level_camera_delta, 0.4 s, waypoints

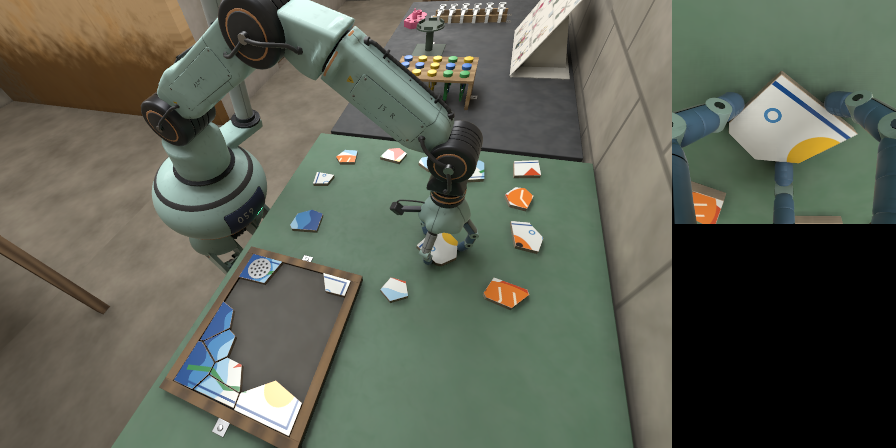R 145 582 408, 1 100 1, 64 -1 77, 75, tips 0 -44 146, 39 22 146, -40 23 146. Base. Camera 596, -11 76 64, 99 14 0

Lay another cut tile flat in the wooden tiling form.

R499492498500501500482t500508499i489494498m511493498 B500500500
